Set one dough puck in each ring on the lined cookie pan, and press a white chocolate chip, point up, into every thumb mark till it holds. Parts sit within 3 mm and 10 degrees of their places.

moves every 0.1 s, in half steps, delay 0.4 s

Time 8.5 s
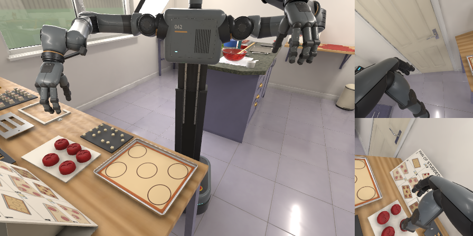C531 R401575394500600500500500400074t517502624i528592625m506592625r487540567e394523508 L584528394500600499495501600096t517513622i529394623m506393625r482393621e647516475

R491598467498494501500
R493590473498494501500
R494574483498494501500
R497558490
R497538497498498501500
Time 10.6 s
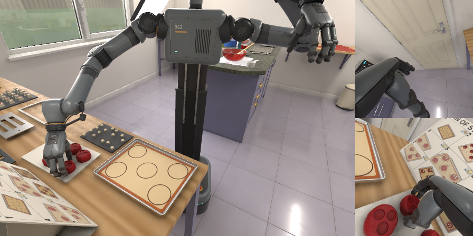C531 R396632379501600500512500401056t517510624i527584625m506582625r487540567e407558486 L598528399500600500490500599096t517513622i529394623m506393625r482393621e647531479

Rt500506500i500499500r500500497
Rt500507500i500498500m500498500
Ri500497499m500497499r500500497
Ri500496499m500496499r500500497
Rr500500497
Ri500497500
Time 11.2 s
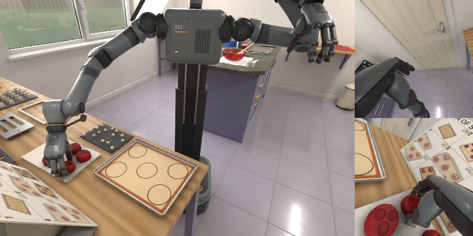C531 R396633379500600500512500401049t517513624i527580625m506578625r487540565e407558486 L598528399500600500490500599096t517513622i529394623m506393625r482393621e647531479

R500498500r500501498
R500490500
R502478499
R508460498
R522448495t501506499
R553454487e490484503
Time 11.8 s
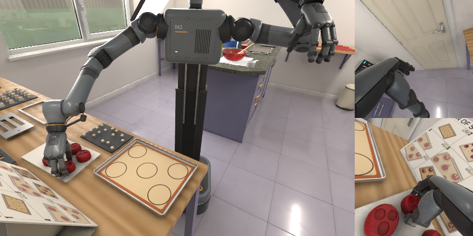C531 R396633379500600500512500401047t517514624i526578624m506577624r487541561e407558486 L598528399500600500490500599096t517513622i529394623m506393625r482393621e647531479

R583470477500498500500
R598484472 L502500499
R604494470
R604500470502498499500
R602500471
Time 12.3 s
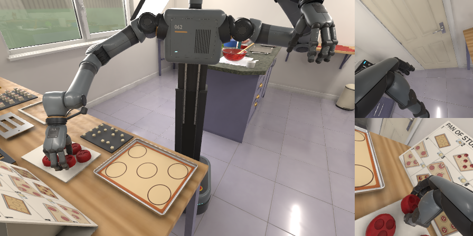C531 R402623377500600500512499401046t517515624i526578624m506577624r487541560e405555488 L598528399500600500490500599096t517513622i529394623m506393625r482393621e647531479

R602498471
R603498473t500504500i500496500m500496500
R602498471498498501500
R600500471
R601500473
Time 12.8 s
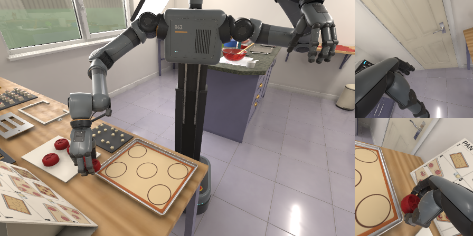C531 R429621369500600501514500401045t517516623i526578624m506577624r487541560e411560481 L598528399500600500490500599096t517513622i529394623m506393625r482393621e648531479

R603498473
R603498473500498500500
R600498471e556502454
R596506473e559500455
R591512474
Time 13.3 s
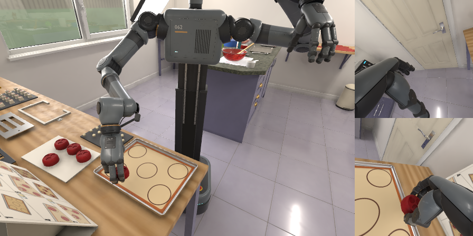C531 R456621361500600500514500401045t517515624i526577625m506575625r487541560e423566470 L598528399500600500490500599096t517513622i529394623m506393625r482393621e648531479

R570524481
R542532488500498500500
R518530496t500507499m500497499
R506520500
R498510501
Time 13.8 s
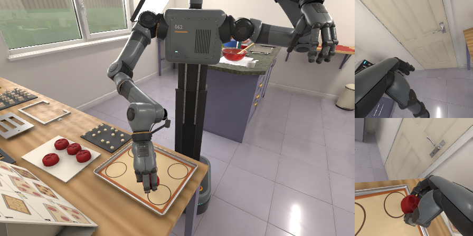C531 R482623354500600500515500401044t517515624i526576625m506575625r487541560e439568458 L598528399500600500490500599096t517513622i529394623m506393625r482393621e647532479

hold
hold
hold
R495508504500502500500
R491516505500504500500
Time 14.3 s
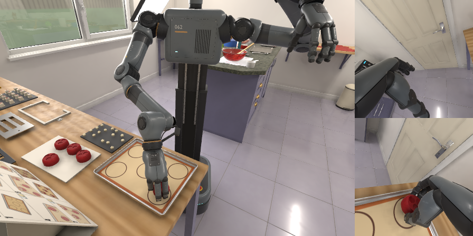C531 R488629352500600500516500401043t517516623i526576625m506575625r487541560e445569456 L598528399500600500490500599096t517513622i529394623m506393625r482393621e647531479

R491520505
R495520504
R498514501
R500508500
hold
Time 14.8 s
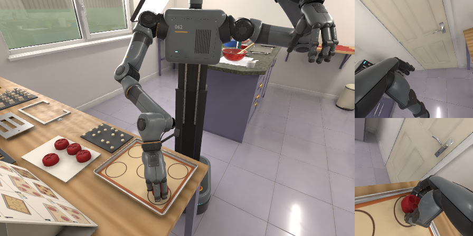C531 R487631352500600500514500401043t517517623i526576625m506575625r487541560e445570457 L598528399500600500490500599096t517513622i529394623m506393625r482393621e647532479

hold
R498500501
hold
hold
hold
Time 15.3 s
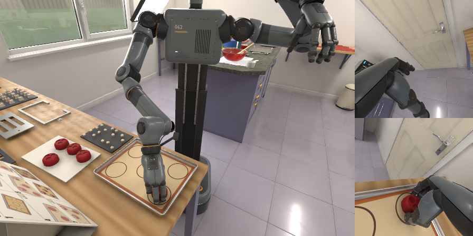C531 R487634353500600500514500401043t517517623i526576625m506575625r487541560e446571458 L598528399500600500490500599096t517513622i529394623m506393625r482393621e647531479

R500500500500502500500t500502500i500499500m500499500
Rt500501500i500501500m500500501
Rt500499500m500501500
Rt500498500i500502500m500502500
Rt500498500i500502500m500502499
R500498500t500497500i500503500m500503500
Rt500492500i501508500m500509500r500499503
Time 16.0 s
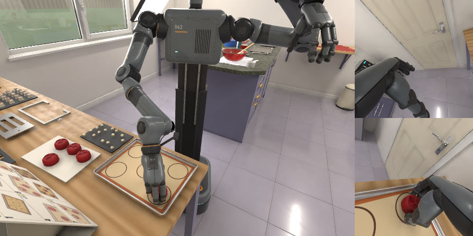C531 R487634353500600500513500401044t517516623i526577625m506575625r487541560e446571458 L598528399500600500490500599096t517513622i529394623m506393625r482393621e647532479

R500496500t500487500i501513500m500514500r500499505
R501490502t500490500r500499505
R498480501
R498470501r500500502
R498462501m500501500
R484460509
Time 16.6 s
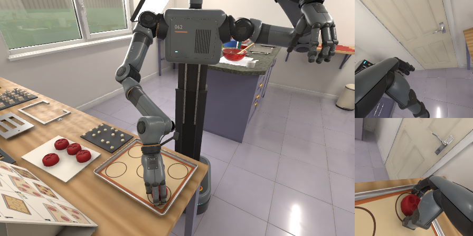C531 R487633353500600500513500401068t517504624i527589625m506588625r487540564e446571458 L598528399500600500490500599096t517513622i529394623m506393625r482393621e647532479

R462462519
R435474534500502500500e438498535
R414490545500506500500e428500549
R404498548500510500500e431500558
R402500549502510499500
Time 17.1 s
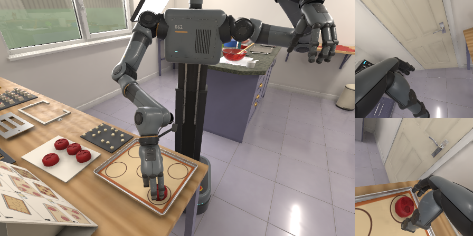C531 R484625354500600500513500401074t517501623i528592625m506592625r487540566e442570458 L598528399500600500490500599096t517513622i529394623m506393625r482393621e648531479

R405500550502510499500
R405500550500510500500
R404500548500510500500
R402502549502510499500
R402500549502510499500
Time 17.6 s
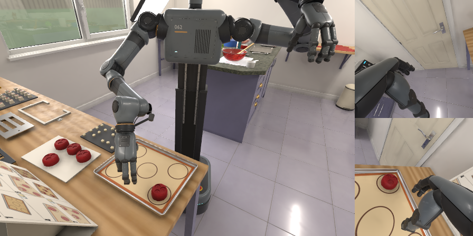C531 R461622366500600500506500400074t517501623i528592625m506592625r487540566e425569472 L598528399500600500490500599096t517513622i529394623m506393625r482393621e647532479

R402500549500510500500
R404500548500510500500e460466557
R404502548500510500500
R410500546500510500500
R419502541500510500500
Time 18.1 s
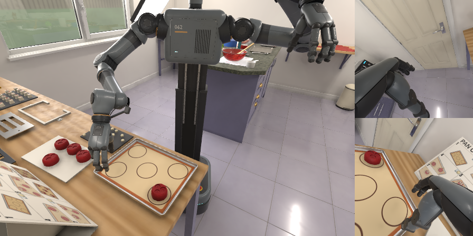C531 R435622380500600500497500400074t517501623i528592625m506592625r487540566e411566489 L598528399500600500490500599096t517513622i529394623m506393625r482393621e647532479

R432504535500508500500
R448508528502506499500
R471512514
R489512504501502502500
R498508501
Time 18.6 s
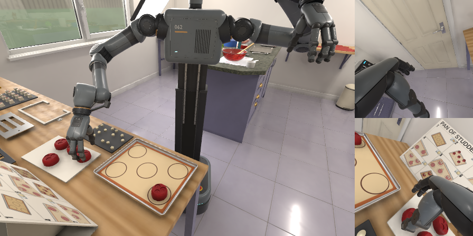C531 R411622392500600499488499401074t517501623i528592625m506592625r487540566e403557503 L598528399500600500490500599096t517513622i529394623m506393625r482393621e647532479

hold
hold
R500512500t500504500i500497500m500497500
R499522498t500506500i500495500m500495500
R499530496i500495500m500495500
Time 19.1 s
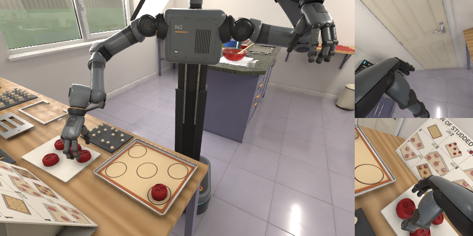C531 R405624395500600500486500401074t517501623i528592625m506592625r487540566e402556507 L598528399500600500490500599096t517513622i529394623m506393625r482393621e647532479

R499530498t500505500i500495500m500495500
R500526500t500505500i500495500m500495500
R500516500t500505500i500495500m500495500
R500508500t500505500i500495500m500495500
Rt500504500i500495500m500495500
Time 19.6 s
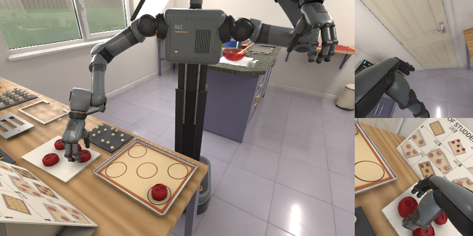C531 R405629394500600500486500401064t517507623i527587625m506587625r487540566e403558506 L598528399500600500490500599096t517513622i529394623m506393625r482393621e647532479

Rt500504500i500495500m500495500
Rt501500500i500499500m500499500
Rt500505500i500499500m500499500r500500499
Rt500506500r500500497
Rt500507500i500497500m500498500
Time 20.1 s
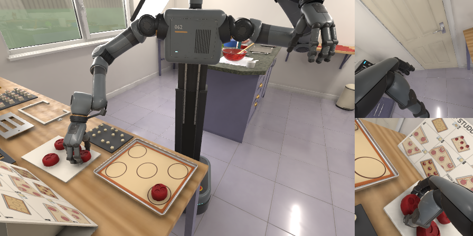C531 R405633394500600500486500401051t517512623i527580625m506579625r487540566e404560505 L598528399500600500490500599096t517513622i529394623m506393625r482393621e647532479

Rm500497499r500500497
Ri500496500m500496499r500500497
hold
Rr500501498
R500498500
R500490500
R502476499
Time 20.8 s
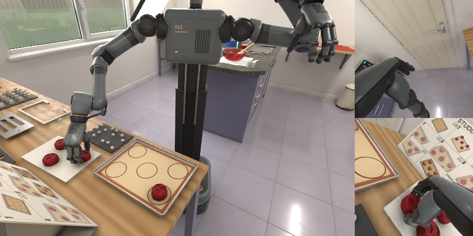C531 R405633394500600500486500401048t517514624i526579625m506579625r487540562e404560505 L598528399500600500490500599096t517513622i529394623m506393625r482393621e647532479

R508460498
R521448493
R553454483500502500500t500506499i500497499
R583470471
R599486463500502500500
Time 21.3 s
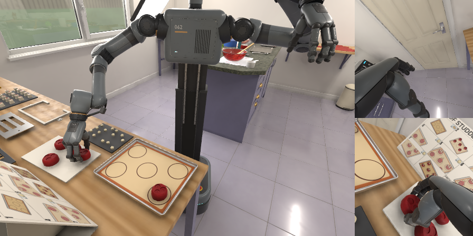C531 R405629394500600500486500401047t517514624i526578625m506578624r487541560e404559505 L598528399500600500490500599096t517513622i529394623m506393625r482393621e647532479

R603496462e531536452
R600506465500502500500e534536451
R591514468500502500500
R568526478500502500500
R544534486
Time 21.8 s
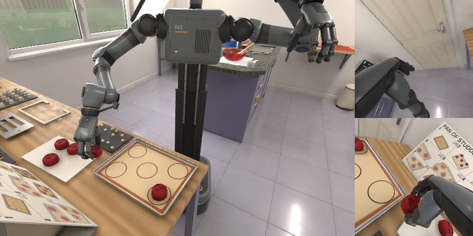C531 R424621388500600500484500401046t516515623i526578624m506578624r487541560e406562501 L598528399500600500490500599096t517513622i529394623m506393625r482393621e647531479

R519532494499502498500
R506520498
R501510502
Ri500497500m500497500
hold
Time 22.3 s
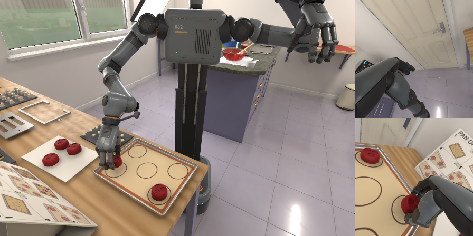C531 R443627381500600500483500402045t516516623i526578624m506578624r487541560e415571490 L598528399500600500490500599096t517513622i529394623m506393625r482393621e648532479

hold
hold
hold
R498498501
hold
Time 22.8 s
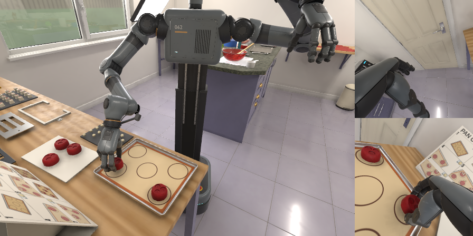C531 R443629381500600500482500402045t516516623i526577624m506577625r487541560e417572490 L598528399500600500490500599096t517513622i529394623m506393625r482393621e647532479

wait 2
R497508499
R496516499
R497520499
R499518498
R500514500
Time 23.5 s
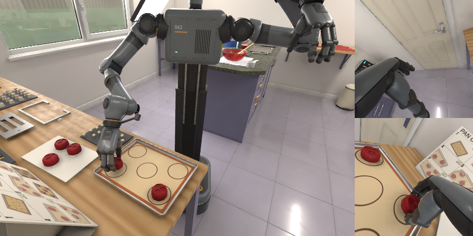C531 R442629381500600500482500402044t516516623i526577624m506577625r487541560e416572490 L598528399500600500490500599096t517513622i529394623m506393625r482393621e647532479

R500508500
hold
hold
hold
hold
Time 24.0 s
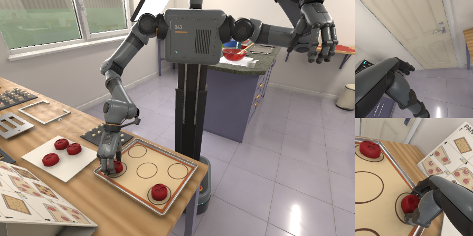C531 R442634381500600500482500402044t516516623i526577624m506577625r487541560e418573490 L598528399500600500490500599096t517513622i529394623m506393625r482393621e647532479

hold
R501500502t501502500i500499500m500499500
Rt500499500i500499500m500499500
Ri500501500m500501500
Rt500498500i500502500m500502500
Rt500498500i500503500m500503500
R500498500t500497500i500503500m500503500
Rt500492500i501508500m500509500r500499502
R500496500t500488500i501512500m500512500r500499504
R500490500r500499505
R500480500r500500504
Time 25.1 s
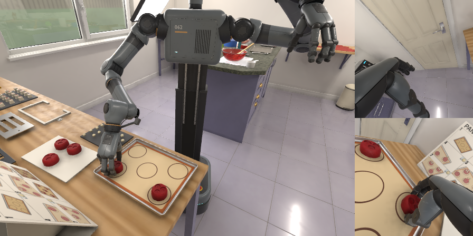C531 R442634381500600500482500402049t516514623i526579625m506579625r487541560e418574490 L598528399500600500490500599096t517513622i529394623m506393625r482393621e647532479

R500470500500498500500
R498462501
R482458508r500500501
R462462519
R433476533500506500500e462468538
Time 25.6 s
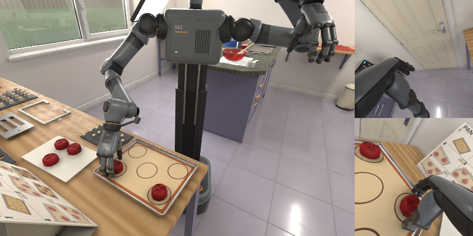C531 R442632381500600500482500402073t516502623i528591625m506591625r487540565e417573490 L598528399500600500490500599096t517513622i529394623m506393625r482393621e647532479

R413490543500510500500
R402498549500512500500
R400500548500512500500
R402500547500514500500
R404500546502514499500
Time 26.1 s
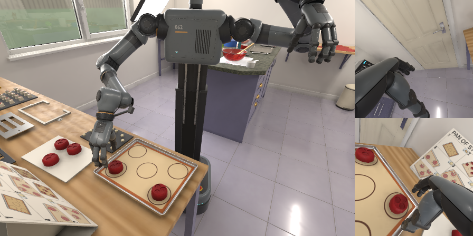C531 R434622384500600500481500402074t516501623i528592625m506592625r487540567e411567495 L598528399500600500490500599096t517513622i529394623m506393625r482393621e648532479

R407500545503514501500
R414502541501514502500
R429506534500512500500e490474527
R447508526500508500500
R469510514
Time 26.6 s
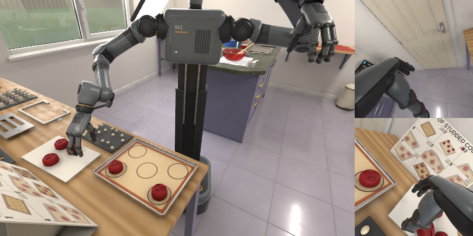C531 R408622398501600500470500405074t516501623i528592625m506592625r487540567e403559510 L598528399500600500490500599096t517513622i529394623m506393625r482393621e647532479

R489512506501502502500
R498508501
R500504500
hold
hold
